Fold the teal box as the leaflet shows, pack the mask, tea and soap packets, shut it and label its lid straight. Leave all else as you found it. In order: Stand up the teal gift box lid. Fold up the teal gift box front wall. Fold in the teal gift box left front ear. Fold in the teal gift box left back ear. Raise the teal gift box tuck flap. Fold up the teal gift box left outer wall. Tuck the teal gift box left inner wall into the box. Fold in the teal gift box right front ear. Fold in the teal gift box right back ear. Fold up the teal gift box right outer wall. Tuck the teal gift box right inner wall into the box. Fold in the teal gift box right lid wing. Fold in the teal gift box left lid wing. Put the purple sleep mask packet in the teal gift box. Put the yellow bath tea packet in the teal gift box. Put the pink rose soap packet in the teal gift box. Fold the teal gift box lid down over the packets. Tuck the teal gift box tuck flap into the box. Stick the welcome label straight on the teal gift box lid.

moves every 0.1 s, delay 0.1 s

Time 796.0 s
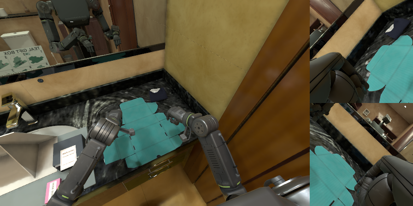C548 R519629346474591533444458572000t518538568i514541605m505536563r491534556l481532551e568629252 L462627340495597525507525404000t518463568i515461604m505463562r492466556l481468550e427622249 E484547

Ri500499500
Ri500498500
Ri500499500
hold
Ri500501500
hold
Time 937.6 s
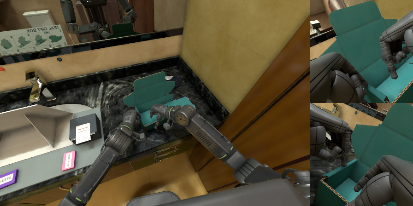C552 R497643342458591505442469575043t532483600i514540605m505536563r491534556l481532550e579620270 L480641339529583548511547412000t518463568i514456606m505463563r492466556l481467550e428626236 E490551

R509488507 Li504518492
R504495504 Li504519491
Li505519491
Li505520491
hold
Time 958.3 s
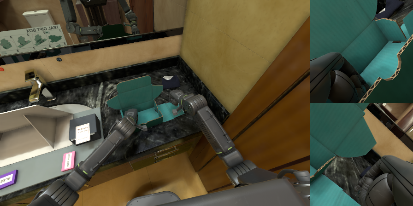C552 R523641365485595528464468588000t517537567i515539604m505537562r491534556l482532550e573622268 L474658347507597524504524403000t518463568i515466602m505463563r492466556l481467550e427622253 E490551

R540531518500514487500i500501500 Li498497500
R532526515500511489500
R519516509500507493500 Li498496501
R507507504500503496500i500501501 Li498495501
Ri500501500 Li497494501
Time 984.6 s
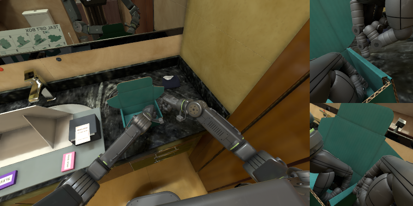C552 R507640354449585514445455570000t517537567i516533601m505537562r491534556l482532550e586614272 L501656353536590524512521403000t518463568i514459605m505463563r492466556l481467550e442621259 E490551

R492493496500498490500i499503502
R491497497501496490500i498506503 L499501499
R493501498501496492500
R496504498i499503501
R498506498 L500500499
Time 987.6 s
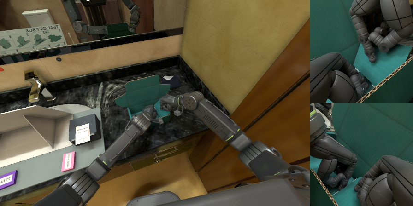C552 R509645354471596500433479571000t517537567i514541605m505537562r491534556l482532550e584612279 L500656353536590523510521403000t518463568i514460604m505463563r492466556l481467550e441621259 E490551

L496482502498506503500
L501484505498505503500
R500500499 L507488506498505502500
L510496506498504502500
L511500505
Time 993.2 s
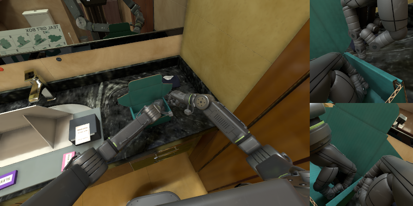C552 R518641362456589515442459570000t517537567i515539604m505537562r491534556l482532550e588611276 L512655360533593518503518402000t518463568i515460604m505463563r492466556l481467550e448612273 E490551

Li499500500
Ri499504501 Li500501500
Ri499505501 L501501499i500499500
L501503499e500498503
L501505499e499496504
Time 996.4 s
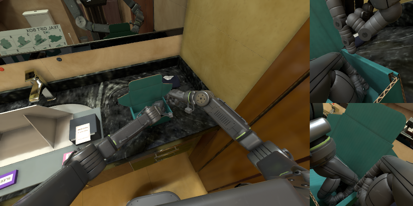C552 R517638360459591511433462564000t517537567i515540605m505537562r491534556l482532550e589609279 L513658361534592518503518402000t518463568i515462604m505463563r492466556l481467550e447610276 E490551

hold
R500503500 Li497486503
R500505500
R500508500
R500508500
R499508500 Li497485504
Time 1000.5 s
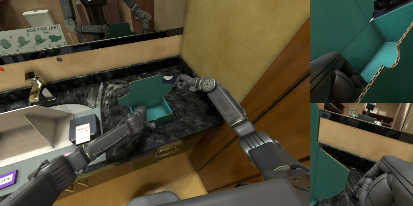C552 R526630383443581513469464588000t517537567i515540604m505537562r491534556l482532550e583607287 L486658351508597523496524403000t518463568i514460605m505463563r492466556l481467550e425612268 E490551

R487503483
R495503477
R500502472500501499500
R500501468502503497500
R497501467504505496500t501500500
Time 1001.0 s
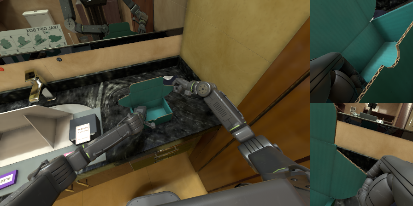C552 R522631376443581512469465589000t517537567i514541605m505537562r491534556l482532550e584610283 L486658351508597523496524403000t518463568i514460605m505463563r492466556l481467550e425612268 E490551

R495500475504504497500
R496499486t501501500i500498499 Li500499500
Ri500497499
Li500499500
Ri500499500 Li500499500
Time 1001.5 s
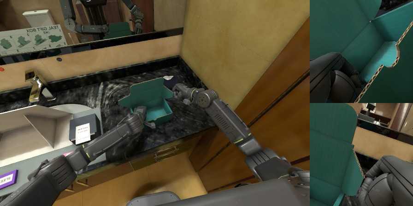C552 R522631368447583518472463588000t518537567i514541605m505537562r491534556l482532550e587613275 L486658352508597523496524403000t518463568i515460604m505463563r492466556l481467550e425612268 E490551

Ri500499500 Li500499500
R494498495503500499500i500498499
R484495487507501496500
R474491483511503494500
R467488485514506493500i500499500
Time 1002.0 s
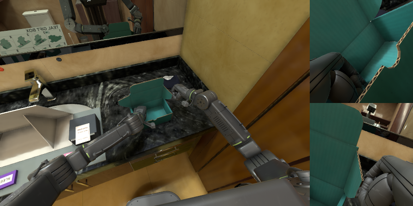C552 R519630365449583522472459587000t518537567i515539604m505537562r491534556l482532550e586614273 L485658351508597523496524403000t518463568i515461604m505463563r492466556l481467550e424612268 E490551

R465487492514507494500i500499500
R467488499513508495500i500501500
R470491505510507496500
R474494510508506497500i500501500 Li500499500
R477496513507504498500
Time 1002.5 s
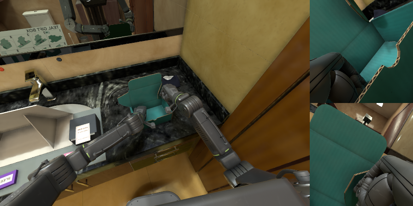C552 R506626364459581541476446581000t518537567i515537604m505537562r491534556l482532550e571623268 L486658352508597523496524403000t518463568i515460604m505463563r492466556l481467550e425612268 E490551

R479498514506504498500 Li499498500
R483498511505503498500e481501507 Li499497500
R489499507i499503501 Li499497500
Li499496500
Ri499504501
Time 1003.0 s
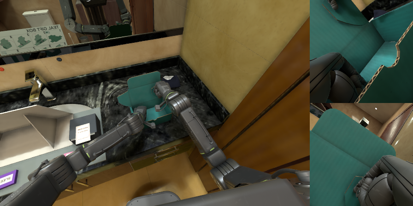C552 R500625369463579549478441578000t518537567i515537604m505537562r491534556l482532550e561624270 L486658352508597523496524403000t518463568i514460604m505463563r492466556l481467550e425612268 E490551

Ri499504501 Li499496501
Li499495501
Ri499505501 Li499495501
Li499494501
Li499494501
Ri499505501 Li499493501
Ri499506501
Li498493501
Ri499506502 Li498492501
Ri499507502
hold
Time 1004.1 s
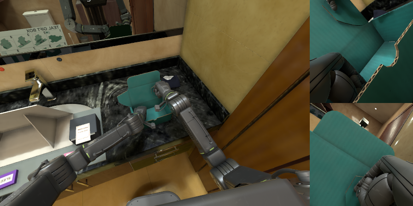C552 R499625369463579549478441578000t518537567i515540604m505537562r491534556l482532550e561624270 L486658351508597523496524403000t518463568i514459605m505463563r492466556l481467550e425612269 E490551

Ri499505501 Li498492501
R501500499 Li498492501
R505500491498500500500i499505501 Li498491501
R510501481497500499500
R515502473496500499500
R519503468495499498500i499505501 Li498490502
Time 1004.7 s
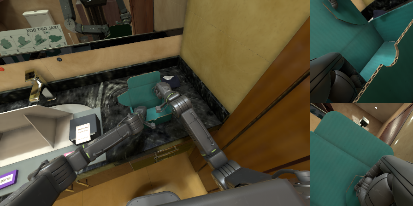C552 R501625366463579548478442579000t518537567i514541605m505537562r491534556l482532550e563625268 L486658351509597523495524403000t518463568i514459605m505463563r492466556l481467550e425612268 E490551

R525506464494497498500i499505501
R529508462493495498500i499505501
R523507471495495499500i500501500
Ri500498500
Li498490501
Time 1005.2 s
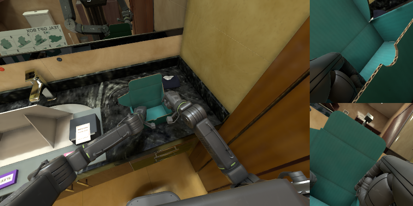C552 R511627352463584541474449582000t518538567i514542605m505537562r491534556l482532550e576624258 L486658351508597523495524403000t518463568i514458605m505463563r492466556l481467550e424612269 E490551

R500502500
hold
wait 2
Li498490502
R500502503
Li498489502
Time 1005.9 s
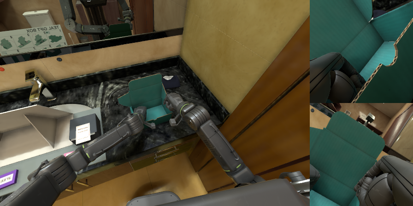C552 R512627350463584539473449582000t518538567i514541605m505537562r491534556l482532550e578623257 L486658351508597523495524403000t518463568i514458605m505463563r492466556l481467550e425612269 E490551

hold
hold
hold
R504505502500493499500
R509510504500485499500
R514514505500480499500
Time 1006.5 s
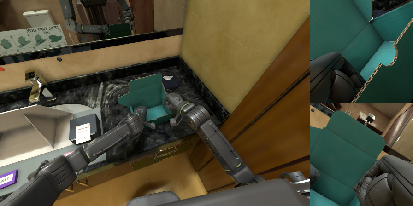C552 R512628351462584539471449581000t518538567i514541605m505537562r491534556l482532550e579623258 L486658351509597523495524403000t518463568i514458605m505463563r492466556l481467550e425612269 E490551

R516515507500479499500
R514515508499480499500
R512515510499482499500
R510516512498486499500
R508516514498489498500
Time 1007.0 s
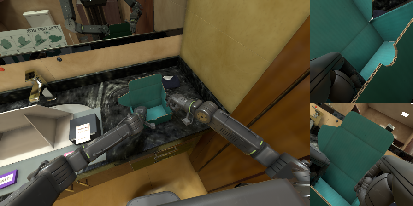C552 R517634352454585526447450569000t518538567i514541605m505537562r491534556l482532550e599606271 L486658351508597523495524403000t518463568i514458605m505463563r492466556l481467550e424612269 E490551

R504515513498492498500
R502513510
R501512507 Li498490501
R500512504499499500500 Li498490501
R499511502
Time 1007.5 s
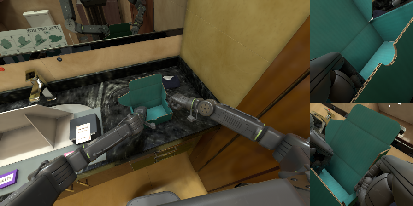C552 R519640356453586520439453564000t518538567i514541605m505537562r491534556l482532550e602597280 L486658351508597523495524403000t518463568i514457605m505463563r492466556l481467550e425613269 E490551

R499510501
R499511501
hold
Ri500499500
Ri500499500 Li498492501
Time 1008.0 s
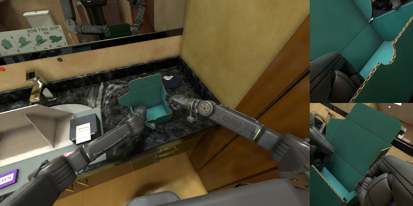C552 R519641357453586520439452563000t518538567i514542605m505537562r491534556l482532550e601598281 L486658352508597524495524403000t518463568i514456606m505463563r492466556l481467550e425613269 E490551

Ri500498499
Ri500497499 Li499492501
R498511503 Li499493501
R498513502i500498500 Li499493501
R498515502i501497499 Li499493501
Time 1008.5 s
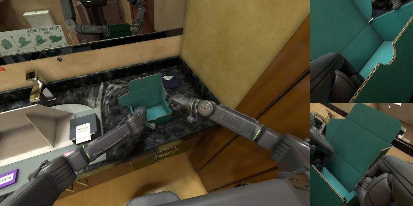C552 R519641357452586520439452563000t518538567i514542605m505537562r491534556l482532550e601598281 L486658352508597524495524403000t518463568i514456606m505463563r492466556l481467550e425613269 E490551

R499516502 Li499494501
R498517502i500498499
hold
R498516502
Li499495500
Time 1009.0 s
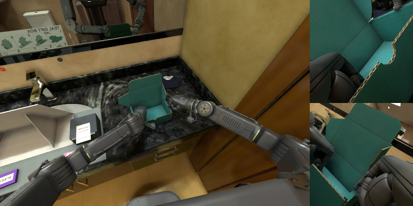C552 R519642357452585521440451563000t518538567i514542605m505537562r491534556l482532550e601599281 L486658352508597524495524403000t518463568i514456606m505463563r492466556l481467550e425613270 E490551

Li499495500
Li499496500
R498515502i500498499 Li499496500
R498510502 Li499496500
R499504502i500497499 Li499496500
R499497502 Li499496500
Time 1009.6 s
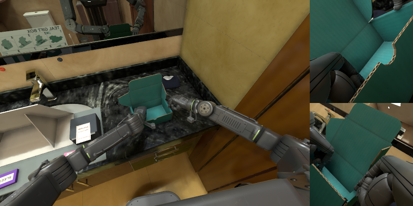C552 R519641357452585520439451563000t518538567i514541605m505537562r491534556l482532550e601599281 L486658352508597524495524403000t518463568i514456606m505463563r492466556l481467550e425613270 E490551

R500492501
R500491501
Ri500499500
Ri500501500 Li499493501
Li499493501
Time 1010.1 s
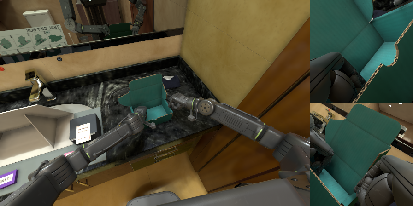C552 R519639356453586519439453563000t518537567i515538604m505537562r491534556l482532550e603597280 L486658352509597523495524403000t518463568i514458605m505463563r492466556l481467550e425612269 E490551

Ri500502501 Li499493501
hold
Re498505497
R501501501e491518489 Li498493501
Re483530482 Li498492501
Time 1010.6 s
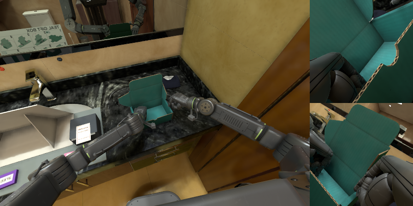C552 R519639356453586519439453563000t518538567i515540605m505537562r491534556l482532550e603597280 L486658351509597523495524403000t518463568i514459605m505463563r492466556l481467550e425612268 E490551

Re476537477
Re470539476
Re463540476 Li498491501
Re457538477
Re451536479 Li498491501
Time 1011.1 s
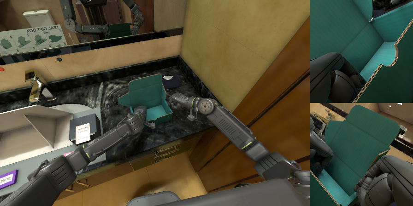C552 R519638356453586519439453563000t518538567i515540605m505537562r491534556l482532550e592611271 L486658351508597523496524403000t518463568i514458605m505463563r492466556l481467550e424612268 E490551

Re446532482 Li498491501
Re443527486 Li498490501
Re457517491
hold
R500501501
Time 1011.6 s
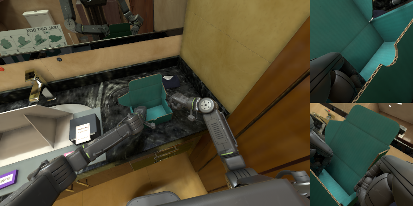C552 R519639356453586519439453564000t518538567i515540605m505537562r491534556l482532550e571624264 L486658351508597523495524403000t518463568i514458605m505463563r492466556l481467550e425612269 E490551

hold
Li498490502
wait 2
R498498495500502498500 L499502500i498489502
R496495487500505495500 L499491500499499501500
R489494482499506492500 L499479499500498500500i498490501
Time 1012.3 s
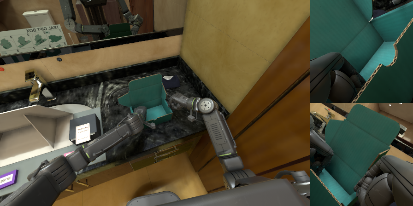C552 R519639355455587519439454564000t518538567i515540605m505537562r491534556l482532550e569625263 L486658351508597523496523403000t518463568i514457605m505463563r492466556l481467550e424612268 E490551

R481494480498506491500 L500466495503498499500i498492501e491495502
R473495481498506490500 L498458489505497498500i501505499e487495498
R467498485497505490500e485503501 L494455485506496497500i501508498e484497494
R466503494497504490500e489499511 L486458483507494495500e480499488
R468508503496503491500e493497520 L477464482507494492500e473499481
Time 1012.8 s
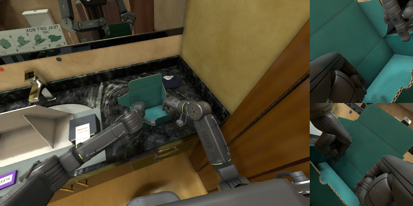C552 R510637347469593520439464571000t518538567i515540605m505537562r491534556l482532550e565627257 L485643347509595528500528404000t518463568i514457605m505463563r492466556l481467550e421611267 E490551

R473514511496502492500e492495525 L467470482508493490500e466498474
R477519517496502493500e495493529 L459476482507494489500i500501500
R483525518497501495500e496493525 L455481485507494488500
R488530517 L455485490506495489500
R494534513500500498500 L457489495505495489500
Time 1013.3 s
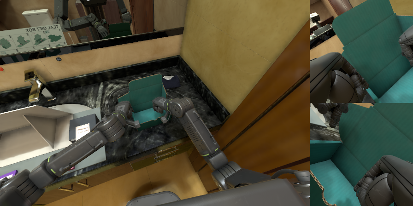C552 R500645353479597515438475574000t518538567i515540605m505537562r491534556l482532550e562625267 L470631341520590539514537408000t518463568i514460605m505463563r492466556l481467550e407610256 E490551

R497536510500500499500 L460492500505496490500
R499533506 L461493503505497491500
R500529503 L462494505505497492500
R500519500 L472496504503498494500
L485498502
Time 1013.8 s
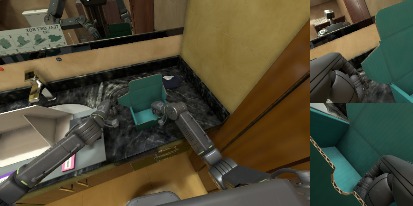C552 R498658357480597516438475574000t518538567i515539604m505537562r491534556l482532550e560624270 L453627342530583547524541412000t518463568i515460604m505463563r492466556l481467550e395605245 E490551

L495500501
Ri499501500
hold
hold
R502512499 L501500501
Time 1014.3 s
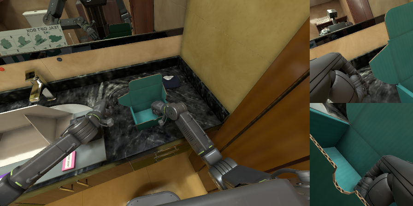C552 R498658358479596516438474574000t518538567i515539604m505537562r491534556l482532550e560624271 L451627343531582548526541412000t518463568i515460604m505463563r492466556l481467550e393604245 E490551

Ri499503501
L502500502
L502501503
L502501503
Ri499502501
hold
Ri499501500
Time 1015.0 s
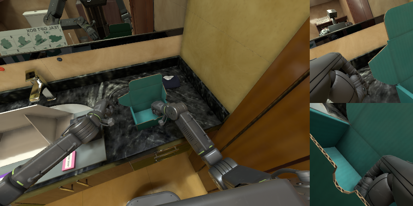C552 R498658358479596516438474574000t518538567i515540604m505537562r491534556l482532550e560624271 L451627343531582548526541412000t518463568i515460604m505463563r492466556l481467550e394604245 E490551

hold
Ri499503501 L500501503500500499500
Ri499503501 L496503513499500497500
L493506524498501495500
L493507530498502495500
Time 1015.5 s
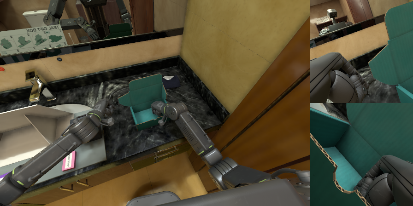C552 R498658358479597516438474574000t518537567i515539604m505537562r491534556l482532550e560624271 L451628344532582547526540412000t518463568i515460604m505463563r492466556l481467550e394604246 E490551

L497508530498502495500e504494521
L506507524498502496500e507498520
L515505516498501497500e511502517
L521504506
Ri499503501 L521503497498500500500
